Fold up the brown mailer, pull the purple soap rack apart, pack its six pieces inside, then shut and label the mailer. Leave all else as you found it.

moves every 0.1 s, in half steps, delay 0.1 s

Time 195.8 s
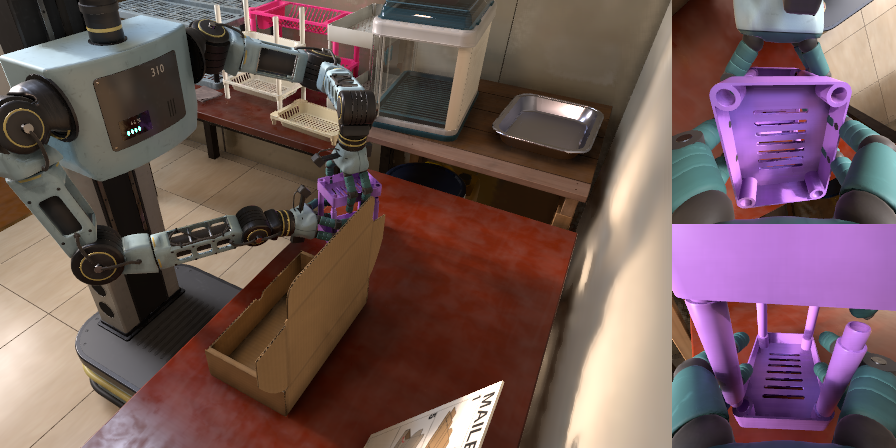C538 R507675479587522544546494411068t519458631i519542631m481541631r481458631e389658425 L510657481496599512454487588081t518547631i519450630m481449631r481547631e493611547

L501502501497500506500
hold
hold
hold
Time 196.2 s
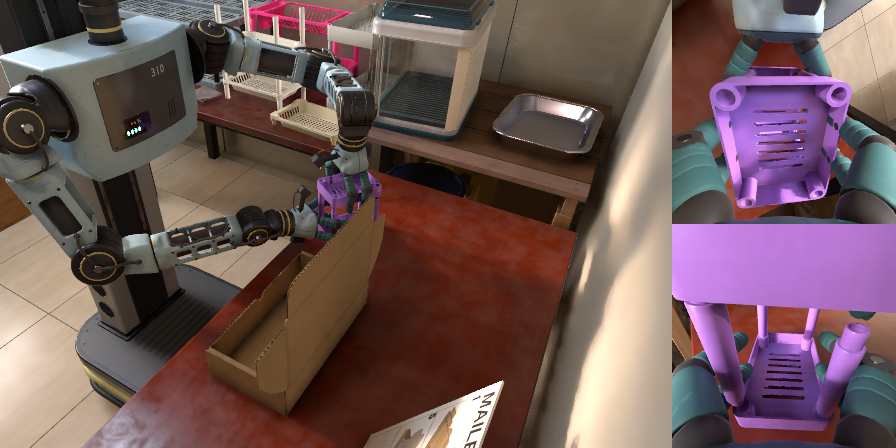C538 R507675479587522544546494411069t519458631i519542631m481542631r481458631e389658425 L509657481495599512454487588081t518547631i519450630m481449631r481547631e493611547

hold
hold
Rr500498502 L504502501
hold
Ri500499499
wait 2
R500524497490500501500t500492501i500509500m500509500r500488500
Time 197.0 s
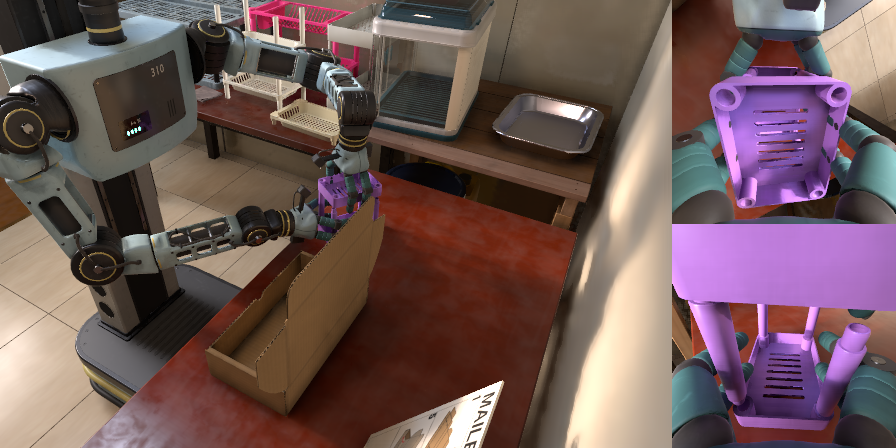C538 R507675479587522544546494412068t519458631i519541631m481542631r481458632e389658425 L510657481495599512454487588081t518547631i519450630m481449631r481547631e493611547

R500520497494500503500t500492500m500511499r500486499 L503498500
R501514499496500504500t500494500m500508499r500485499 L503482500
R500508500499502504500i500503500m500503500r500486498 L501462501497500500500e506474503
R499502501499502504500r500489498 L499446501e508460506
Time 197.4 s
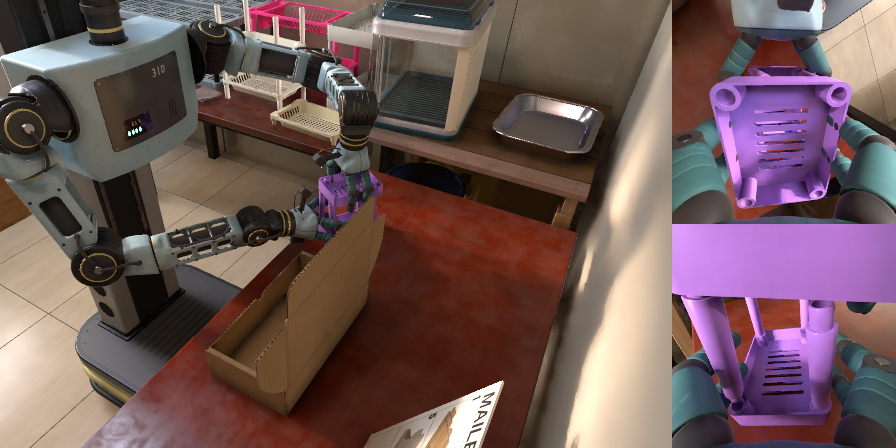C538 R507675479586523545547496412083t519450631i519550631m481551631r481449632e390658424 L510655481495599512454487588081t518547631i519450630m481449631r481547631e493611547

R499494499501502501500t500494500i500506500m500505500r500489498 L499440501e508452509
R497484500t500486500i500514500m500513500r500490500 L496434499499502499500e508452503
Rr500495501 L494426497499502499500e508446500
R497492500 L489410494499504499500e508434497
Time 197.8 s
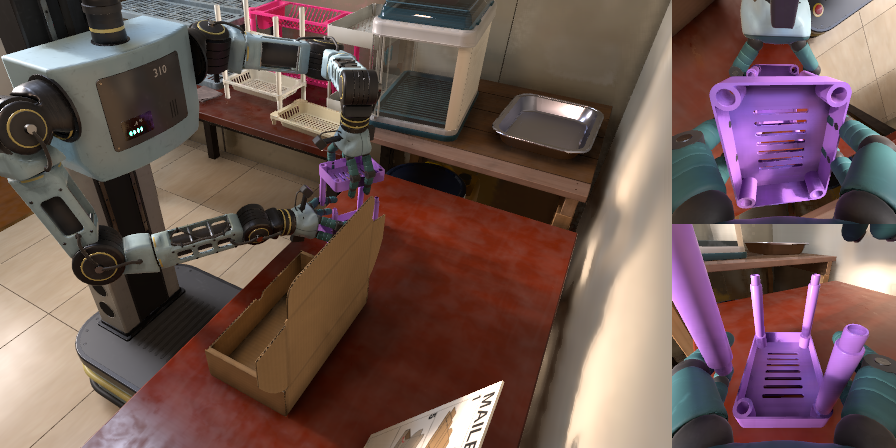C538 R507674479586524544546498411103t519440631i519559631m481559631r481435630e389659425 L510645481496599510454489588081t518547631i519450630m481449631r481547631e494604548

L486400494499506499500e509424494
R499494499 L486422494500506500500e504442496
Le499466496
R499496499 L496488499
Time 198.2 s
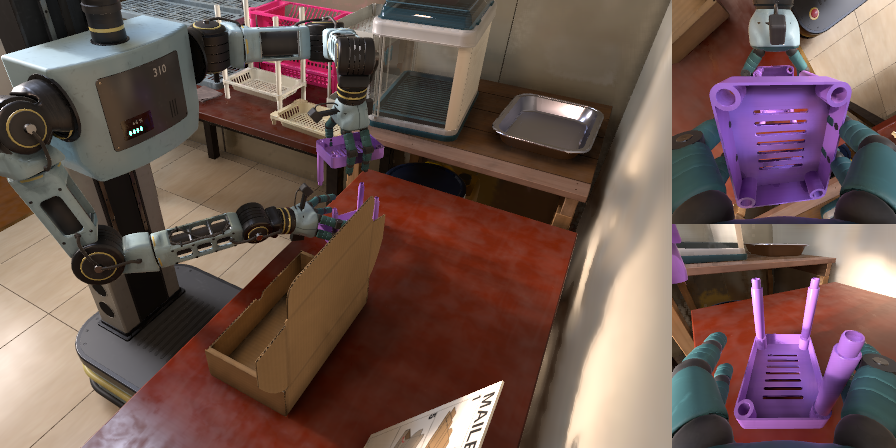C538 R507673479586524544546498411112t519436631i519564631m481564631r481436631e389659425 L509631480497599510457490590081t518547631i519450630m481449631r481547631e495593548

hold
R497494500
R493496499
R475494489
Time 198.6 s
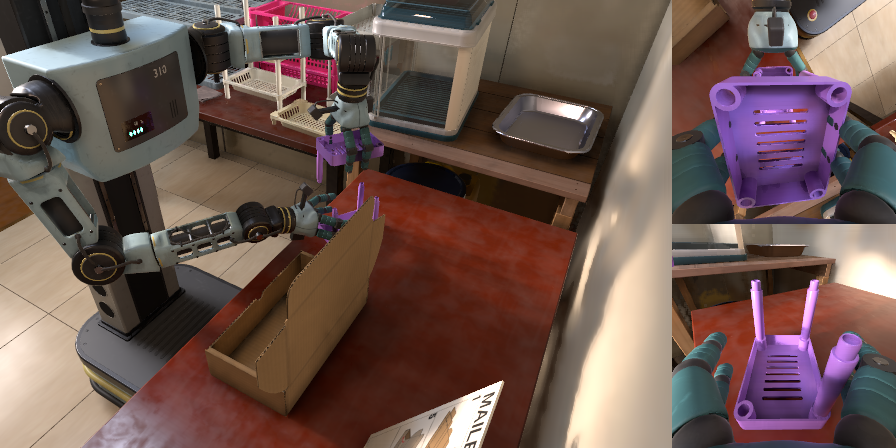C538 R507673479586524544546498411112t519436631i519564631m481564631r481436631e389659425 L509630480496599510457490590081t518547631i519450630m481449631r481547631e495591548

R453494476
R435494466
R427492463
R415484457e422500450
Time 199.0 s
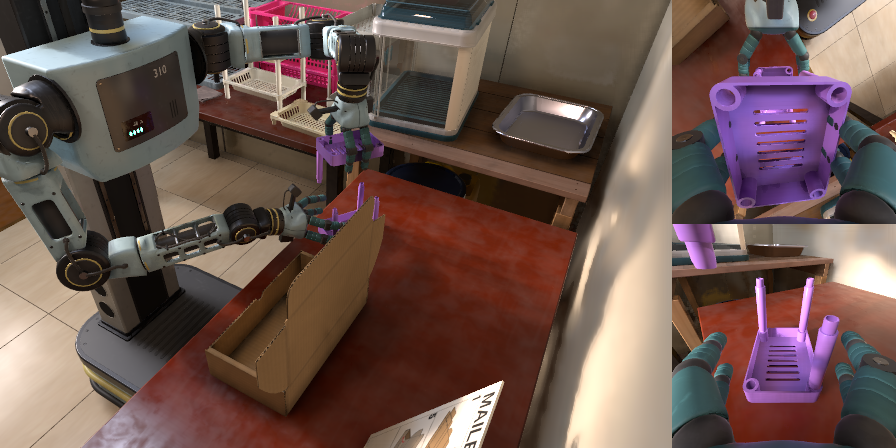C538 R500672475586524544546498411112t519436631i519564631m481564631r481436631e383660423 L509630480496599510457489590081t518547631i519450630m481449631r481547631e495591548

R404472452e413494443
R394462447e403486439
R396460449e403482445
R424470463e431484459
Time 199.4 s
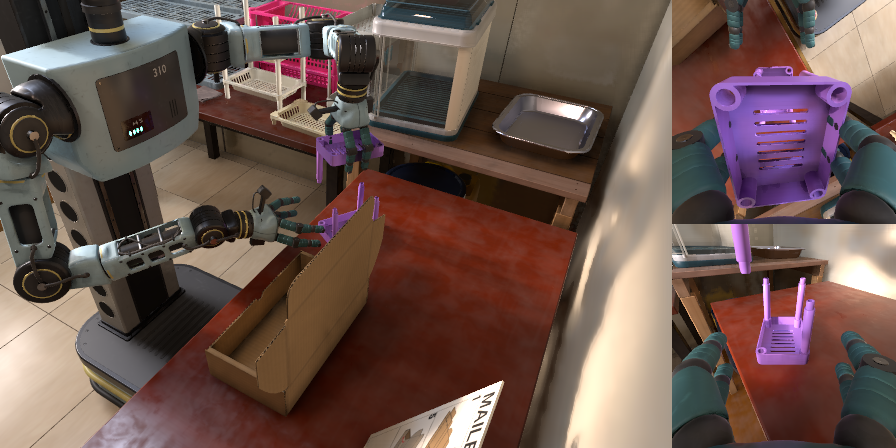C538 R484668467586525544546498411112t519436631i519564631m481564631r481436631e368660415 L509630480496599510457489590081t518547631i519450630m481449631r481547631e495591548

R460482480e463490477
Re489496491
hold
hold
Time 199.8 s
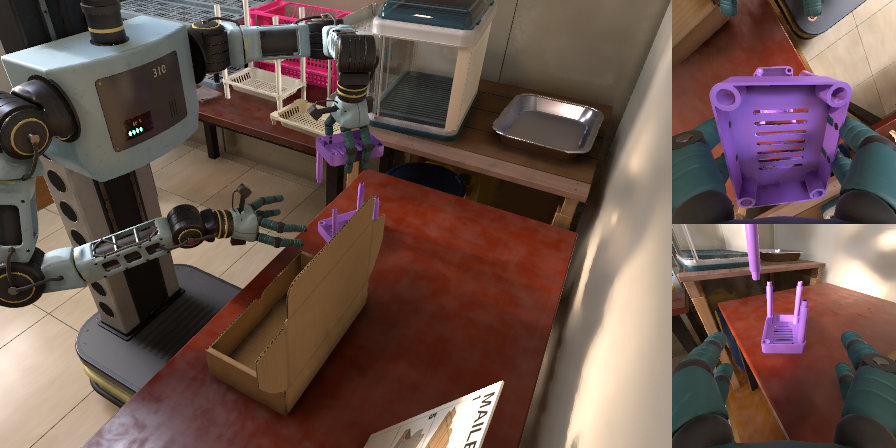C538 R477665463586524544546498411112t519436631i519564631m481564631r481436631e359658410 L509630480496599510457489590081t518547631i519450630m481449631r481547631e495591548

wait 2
L497498500
L496496499
hold
L496496499
hold
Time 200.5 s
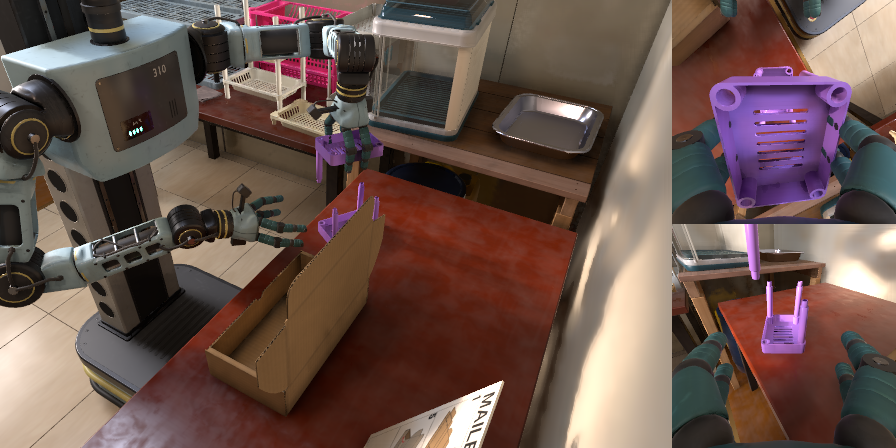C538 R477665463586524544546498411112t519436631i519564631m481564631r481436631e359658410 L508630480496599510457489590081t518547631i519450630m481449631r481547631e495591548

hold
R506470503504500493500t500510500i500490500m500490500r500510500 L516494465497500497500e506480472
R514440509509502483500t500512500i500487500m500487500r500512500 L531490438496498496500
R521416513511502477500t500511500i500488500m500488500r500511500 L531490438
R523410514513504476500t500511500i500488500m500488500r500511500 L517494463
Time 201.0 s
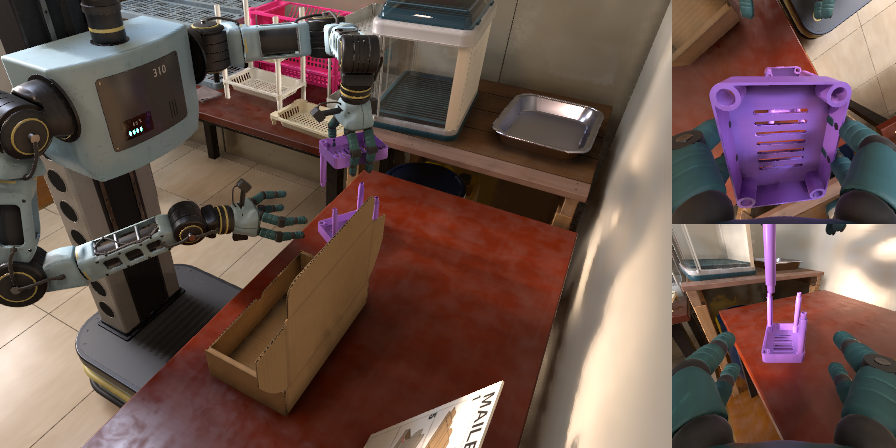C538 R478659464588519544545498411092t519446631i519554631m481554631r481445631e360658410 L511629474497600509457491590081t518547631i519450630m481449631r481547631e496589544

R523408514511504475500t500512500i500488500m500488500r500511500
R521412516513504476500t500511500i500488500m500488500r500511500
R516438510510502482500t500511500i500488500m500488500r500511500
R507466504t500512500i500488500m500488500r500511500
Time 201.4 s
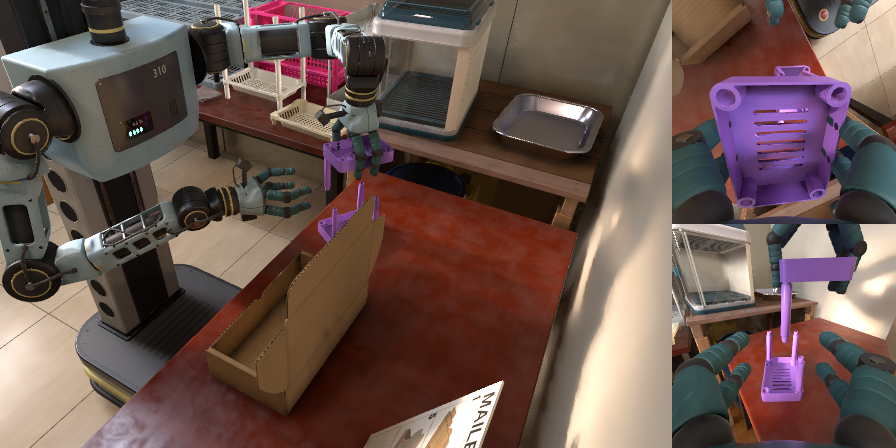C538 R483644467590503543543498410065t519460631i519541631m481541631r481457631e363660415 L513629471498600508456492590081t518547631i519450630m481449631r481547631e497588540

Rt500512500i500488500m500488500r500511500
Rt500505500i500489500m500489500r500512500
Rt500505500i500495500m500495500r500505500
Ri500496500m500496500r500506500
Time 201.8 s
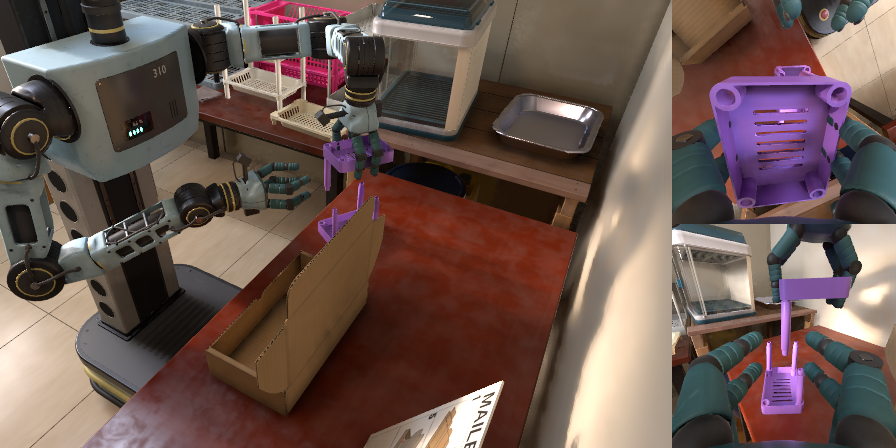C538 R483641467590500543543498410039t519472631i519527631m481527631r481471632e364660416 L513629471498600508456492590081t518547631i519450630m481449631r481547631e497588540

Rt500505499i500494499m500494499r500506499
R517500509501500501500t500502500i500498500m500498500r500504500
R551504523504500504500
R573504534
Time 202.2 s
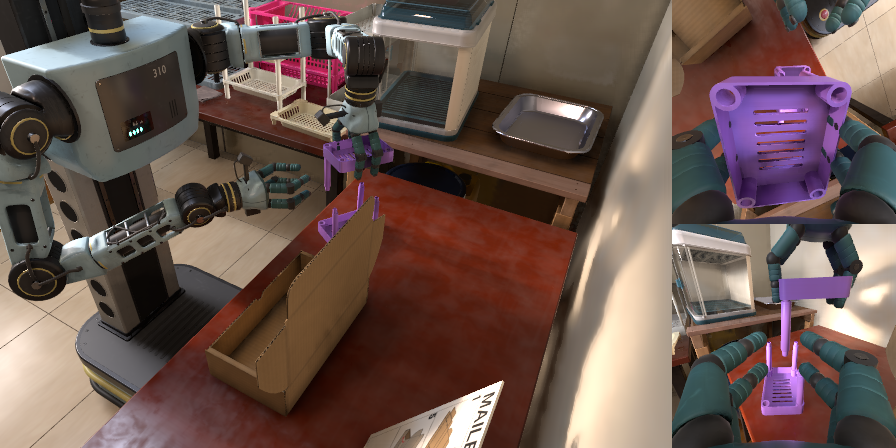C538 R485641468590500543543499410032t519476631i519524631m481524631r481475631e365660416 L513629471498600508456492590081t518547631i519450630m481449631r481547631e497588540

R575504536504500504500i500501500
R552500527
R527500516
hold
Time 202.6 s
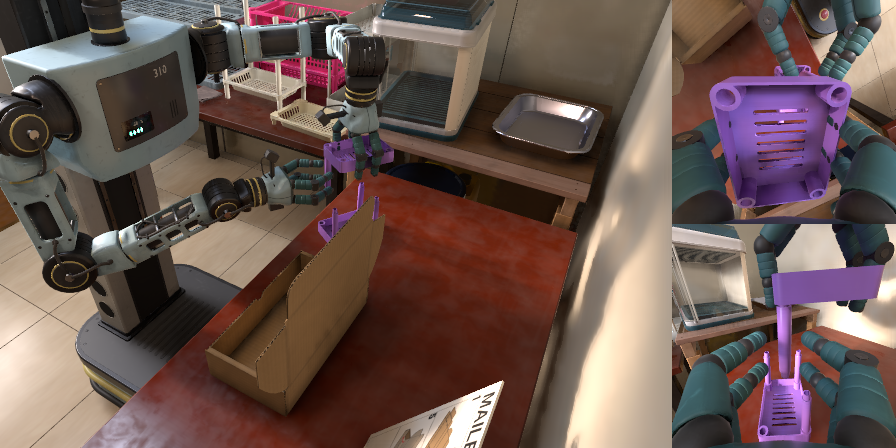C538 R496642473590501543543502410034t519475631i519525631m481525631r481475631e377661422 L513629471498600508456492590081t518547631i519450630m481449631r481547631e497588540

hold
Rt500506500i500495500m500494500r500506500
hold
Rt500506500i500495500m500494500r500506500
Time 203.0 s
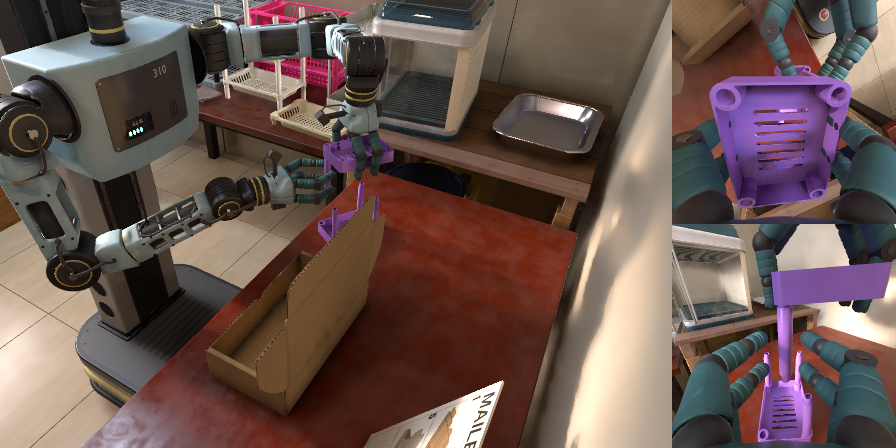C538 R497642473590501543543502410029t519478631i519523631m481522631r481478632e378661423 L513629471498600508456492590081t518547631i519450630m481449631r481547631e497588540

Rt500506500i500495500m500494500r500506500
Rt500506500i500495500m500494500r500506500
Rt500506500i500495500m500494500r500506500
Rt500506500i500495500m500494500r500506500
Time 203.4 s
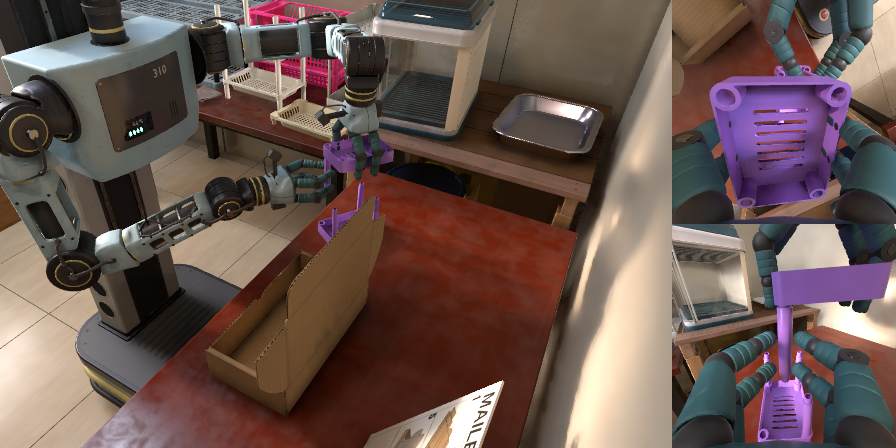C538 R497642473590501543543502410015t519486631i519517631m481515631r481485631e378661423 L513629471498600508456492590081t518547631i519450630m481449631r481547631e497588540

Rt500502500i500495500m500499500r500506500
Rt500502499i500498499m500497499r500502499
Rt500506497i500493497m500491496r500507496
Rt500510496i500488495m500485494r500512494
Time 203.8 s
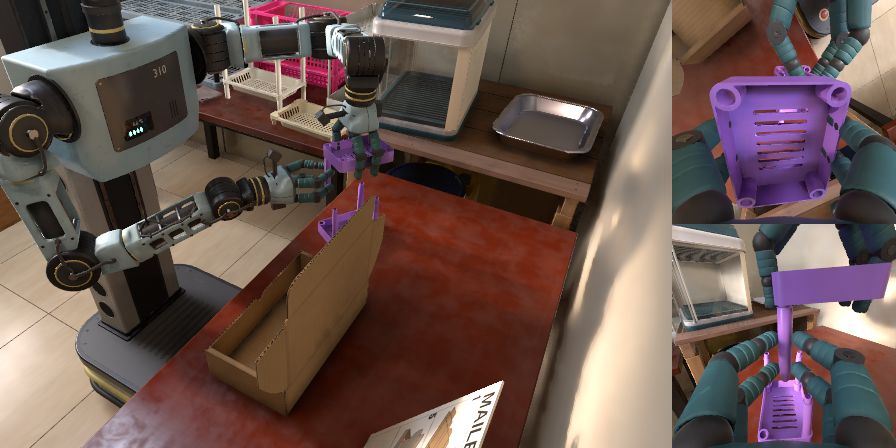C538 R497642473590501543543502410011t519488632i519515632m481515632r481488632e378661423 L513629471498600508456492590081t518547631i519450630m481449631r481547631e497588540

Rt500511495i500485493m500482492r500515493
Ri500485494m500483493
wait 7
Rt500505498i500493497m500492497r500507497
Rt500501500i500501500m500501500r500501500
Rt500498500i500502500m500502500r500498500
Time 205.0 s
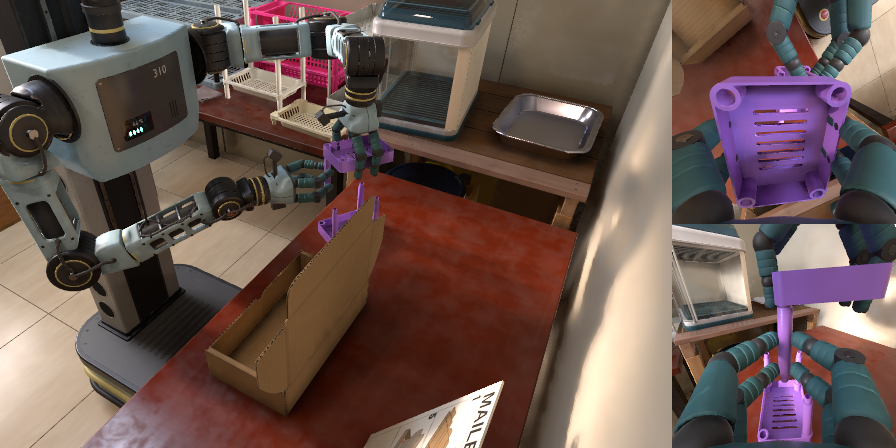C538 R497642473590501543543502410010t519488631i519514631m481514631r481488631e378661423 L513629471498600508456492590081t518547631i519450630m481449631r481547631e497588540

Rt500496500i500504500m500504500r500496500
Rt500492500i500507500m500506500r500492500
Ri500506500
Ri500502500m500503500
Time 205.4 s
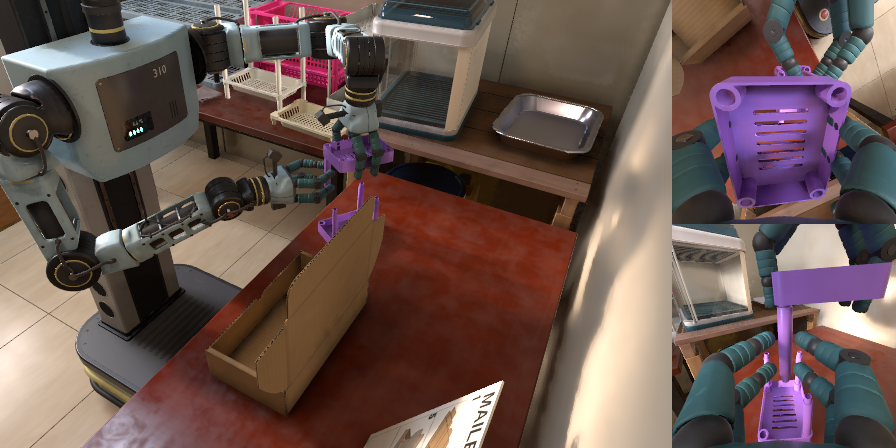C538 R497642473590501543543502410024t519481631i519521631m481520632r481482631e378661423 L513629471498600508456492590081t518547631i519450630m481449631r481547631e497588540

hold
Rm500500499
hold
R500498500501500496500
R503500503504500490500
R506500503504500487500t500506500i500495500m500496500r500505500
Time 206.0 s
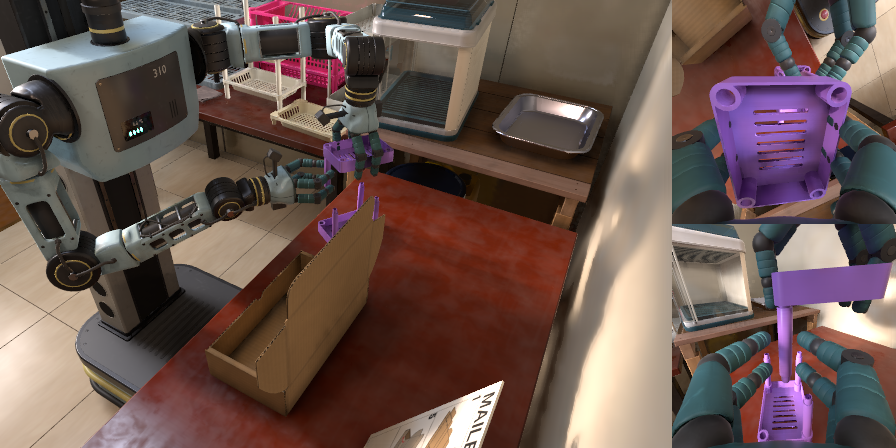C538 R497642473590500543543502410025t519480631i519521631m481520631r481480631e378661423 L513629471498600508456492590081t518547631i519450630m481449631r481547631e497588540

R504502501503500492500
R500500500t500506500i500495500m500496500r500505500
Rt500506500i500495500m500496500r500505500
Rt500506500i500495500m500496500r500505500
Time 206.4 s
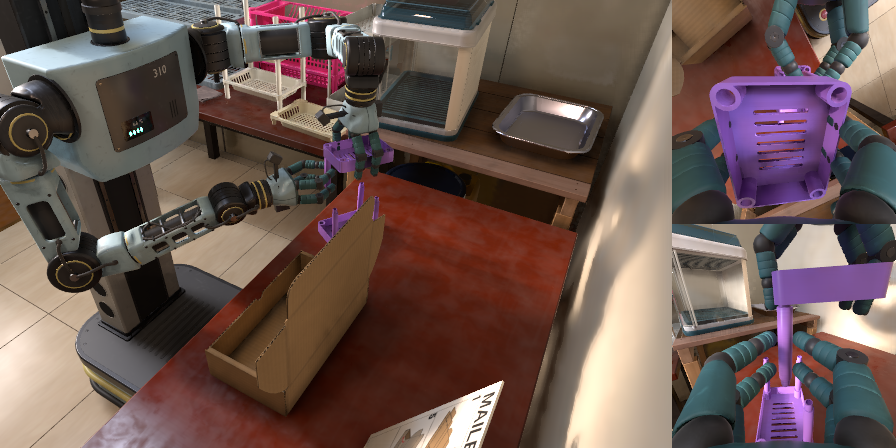C538 R498642474590495543543501410012t519487631i519515631m481516631r481485631e379661422 L513629471498600508456492590081t518547631i519450630m481449631r481547631e497588540

Rt500506500i500499500m500496500r500505500
Rt500501499m500498500r500505500
Rt500503498i500497499r500502499
Rt500507497i500490497m500492497r500506497
Rt500511496i500485494m500487494r500511494
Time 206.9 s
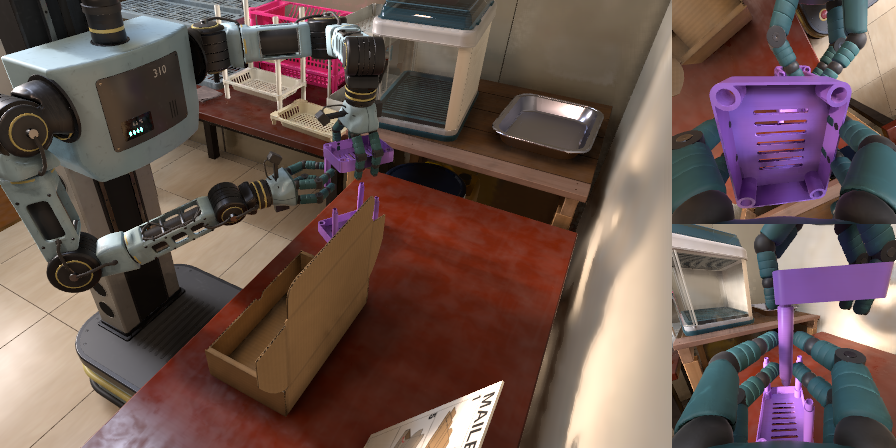C538 R498642474590496543543501410010t519489631i519515632m481515631r481489631e379661422 L513629471498600508456492590081t518547631i519450630m481449631r481547631e497588540

Rt500512495i500483492m500484493r500514493
Ri500484493m500485494r500513494
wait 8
Rt500506498i500492497m500493497r500506497
Rt500501500i500501500m500501500r500499500
Rt500498500i500502500m500502500r500498500
Rt500496500i500504500m500504500r500496500
Rt500490499i500507500m500507500r500492500
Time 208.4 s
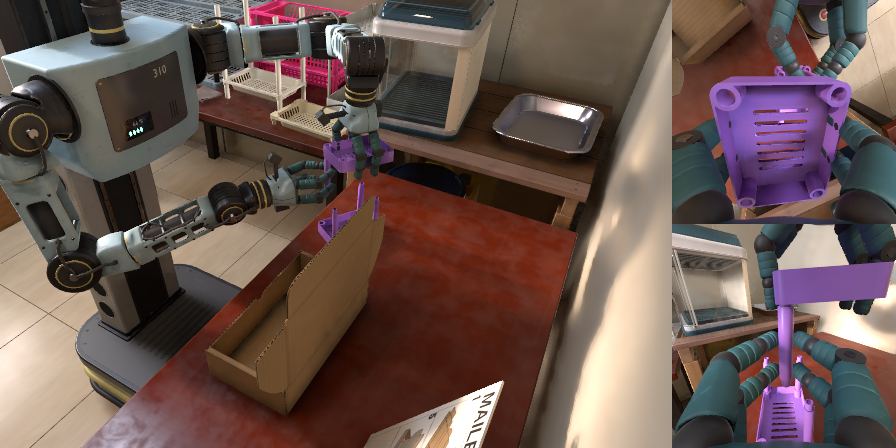C538 R498642474590495543543501410011t519489632i519516631m481515631r481488631e379661422 L513629471498600508456492590081t518547631i519450630m481449631r481547631e497588540

Ri500506500m500507500
Rt500495499i500502499m500502500
Rt500499500
Ri500499500
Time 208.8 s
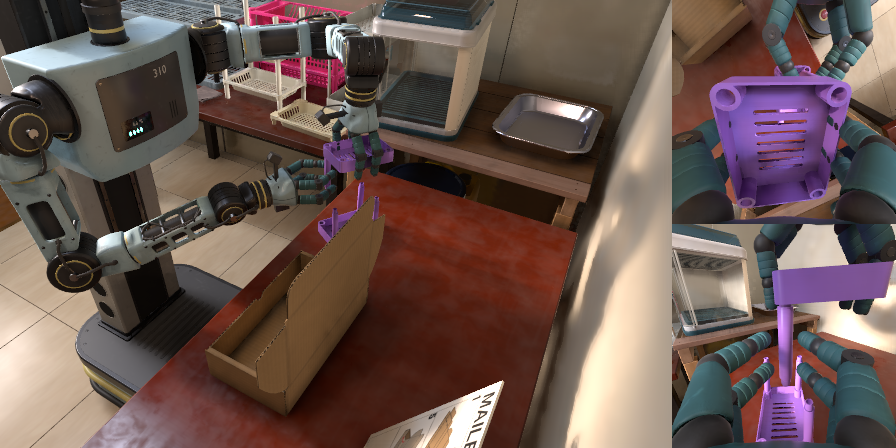C538 R498642474590496543543501410026t519480631i519521631m481521631r481481631e379661422 L513629471498600508456492590081t518547631i519450630m481449631r481547631e497588540

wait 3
R496498499499500504500
R494496497496500510500
R493496496493500513500t500505500i500495500m500496500r500504500
hold
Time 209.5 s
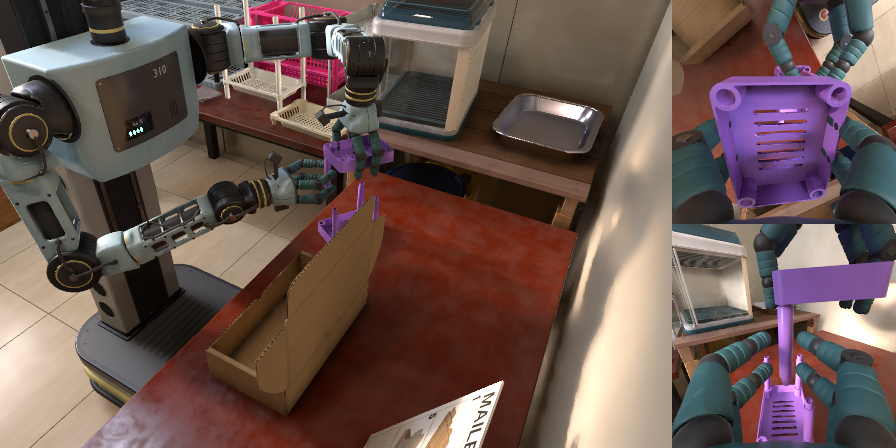C538 R498642474590499543543502410024t519480631i519520631m481520631r481480631e378661423 L513629471498600508456492590081t518547631i519450630m481449631r481547631e497588540

Rt500505500i500495500m500496500r500504500
Rt500505500i500495500m500496500r500504500
R497498500t500505500i500495500m500496500r500504500
Rt500505500i500497500m500496500r500504500
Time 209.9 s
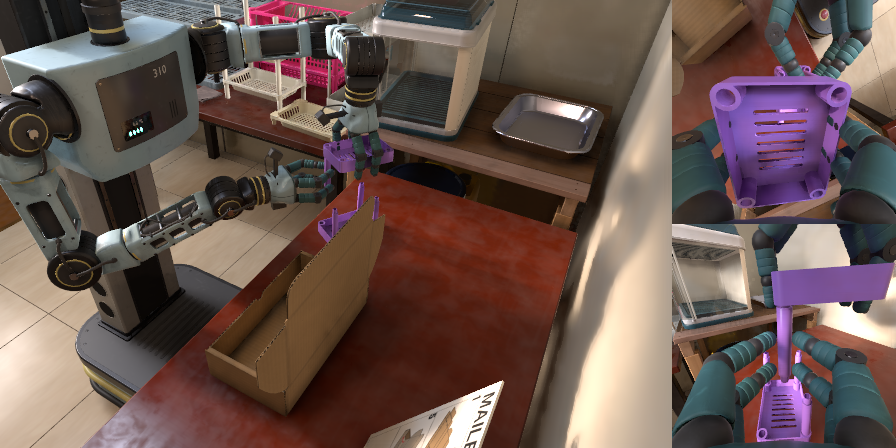C538 R497642473590503543543501410013t519486631i519515631m481516631r481485631e378661424 L513629471498600508456492590081t518547631i519450630m481449631r481547631e497588540

Rt500499500i500500499m500498501r500504501
Rt500503499i500495498m500497499r500502499
Rt500507497i500488496m500491496r500507497
Rt500510496i500483494m500486494r500512494
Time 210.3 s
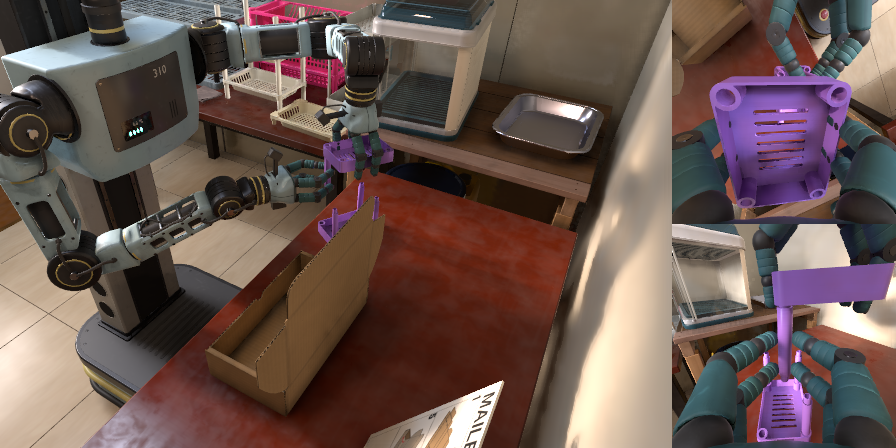C538 R497642473590502543543501410011t519487631i519514631m481514631r481487631e378661424 L513629471498600508456492590081t518547631i519450630m481449631r481547631e497588540

Rt500510496i500483494m500486494r500514494
Rt500510496i500484493r500513494
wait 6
Rt500517491i500473485m500476487r500524487
Rt500527484i500461472m500463474r500536474
Rt500530480i500457465m500459468r500541468e507496482
Ri500457465m500459468e514494466
Re517492455
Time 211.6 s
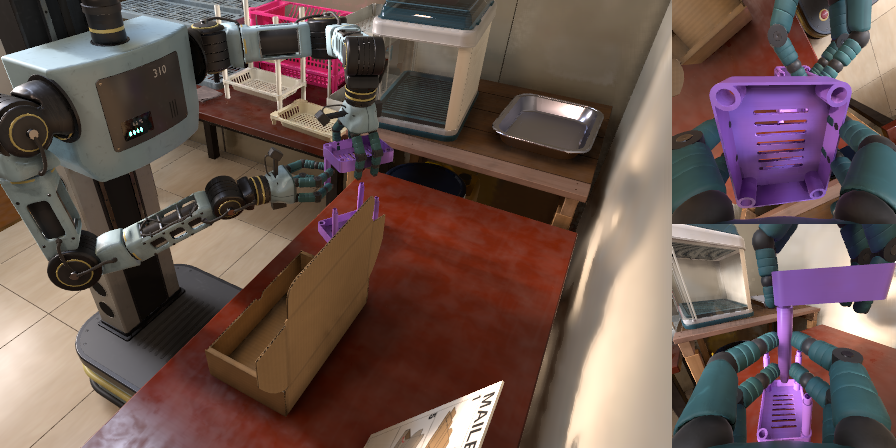C538 R497642473590503543543501410007t519489630i519512631m481512630r481489630e379661423 L513629471498600508456492590081t518547631i519450630m481449631r481547631e497588540

R496504499499500501500e516492459
R493512496494500508500 L500498500499500507500
R492516497493504510500 L500498503499494510500
R492514497493514510500 L500496508497484508500
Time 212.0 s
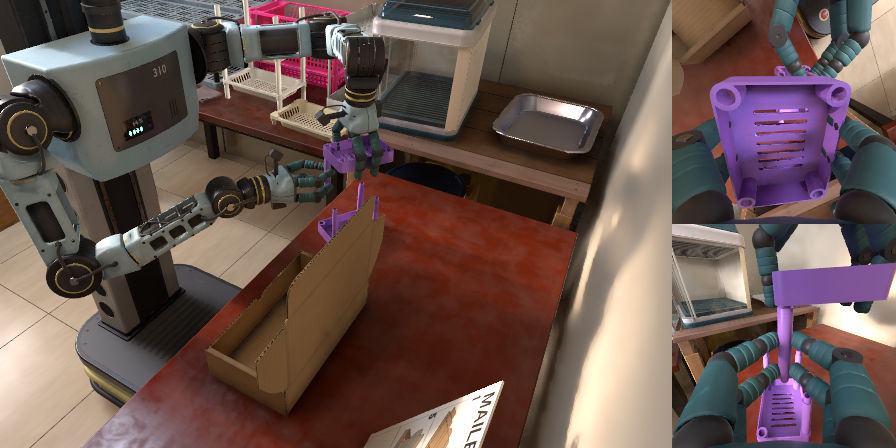C538 R497642473590504543543501410007t519490630i519513631m481512630r481489630e381659417 L513629471497600508456492590081t518547631i519450630m481450631r481547631e497588540

R493512501496524507500 L499492516499472504500
R494510503499530504500 L499490518500466503500
R494510503499532501500e456500612 L499490521501462504500
R496512501500532500500t500528482i500456464m500459467r500539469e459492606 L500490520500462506500
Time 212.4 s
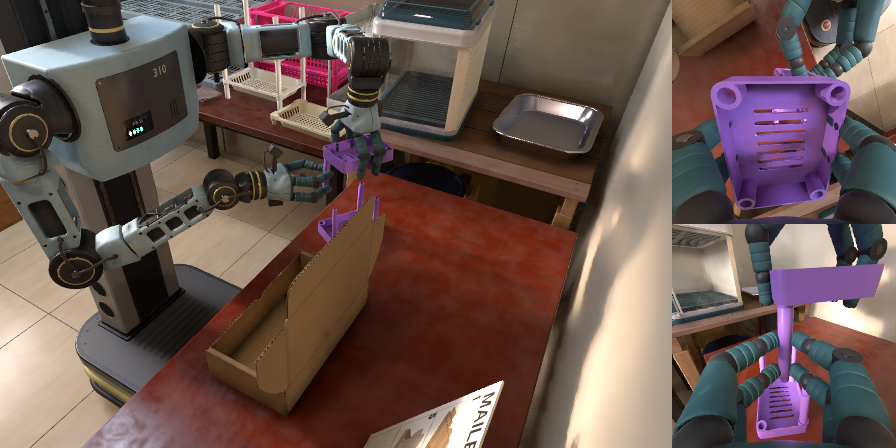C538 R497643473594509533534500406007t519490630i519513631m481512630r481490630e377661427 L513630473494600506446492583081t518547631i519450630m481450631r481547631e497589542

R496512499500528500500e467490583 L499490516500468506500
R496510499e479492555
hold
hold
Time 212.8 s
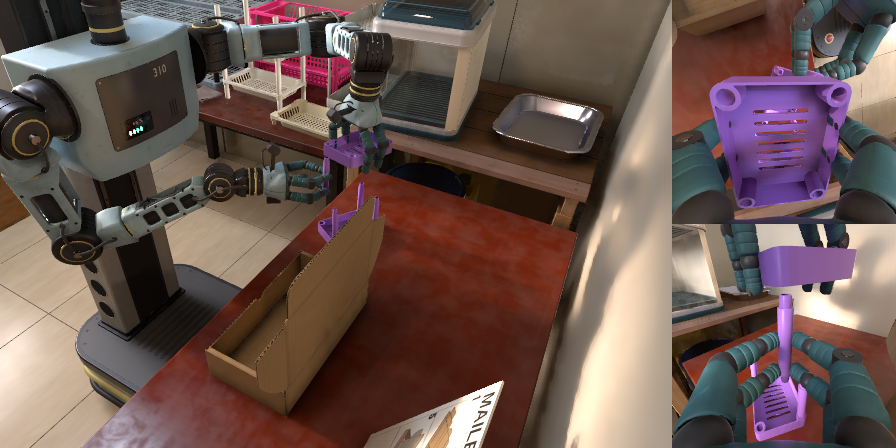C538 R496645473598509519519500402007t519490630i519513631m481512630r481490629e372660441 L513629476492600505431491572081t518547631i519450630m481450631r481547631e496589545

hold
hold
R497502500
R497504500
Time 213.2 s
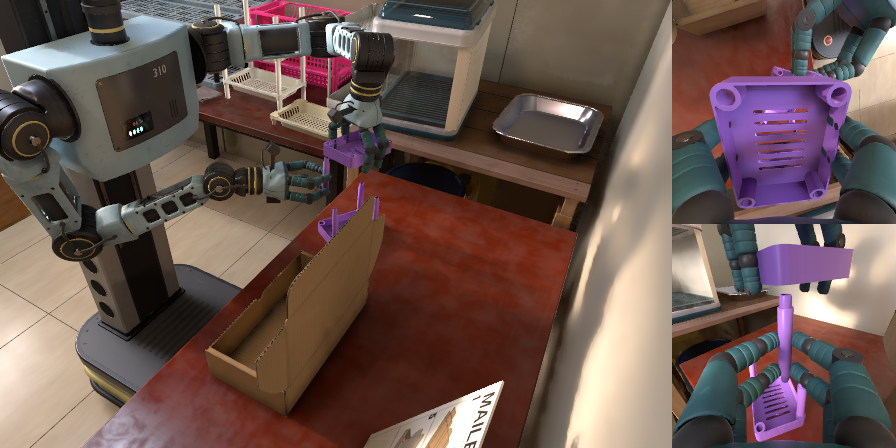C538 R496645473598509518518500402007t519490630i519513631m481512630r481490629e371659443 L513629476491599505431490571081t518547631i519450630m481450631r481547631e496589545

R497506500
R490504499
R453500490
R417494484501498501500
